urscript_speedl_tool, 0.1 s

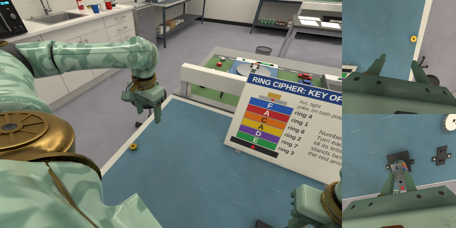R 281 417 91, 0 100 0, 88 0 -48, 27. L -77 379 411, 0 100 -1, -80 1 60, 70. Base. Head 48 42. Camera 570, 0 67 74, 100 0 0

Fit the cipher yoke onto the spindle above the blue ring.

speedl(in_tool([0.003, 0.000, 0.020, 0.00, 0.00, 0.00]), a=5) # right
rq_move(255) # right
speedl(in_tool([0.000, 0.000, 0.000, 0.00, 0.00, 0.00]), a=5) # left
rq_move(93) # left
set_base([0.000, 0.000, 0.00])
set_head([0.00, 0.00])
